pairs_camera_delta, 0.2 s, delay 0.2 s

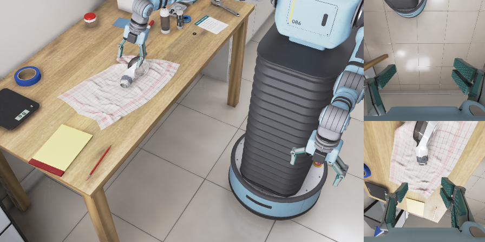R -208 -252 1603, -28 70 65, 91 42 -5, 76. L 393 150 1186, 2 68 74, 86 37 -36, 120. Camera 1946, -2 -68 -74

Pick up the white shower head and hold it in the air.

R: position x=-10 y=+14 z=+89 rotation rx=+11.6 ry=-0.7 rz=-4.3 grip=-3 | L: position x=+0 y=+0 z=+0
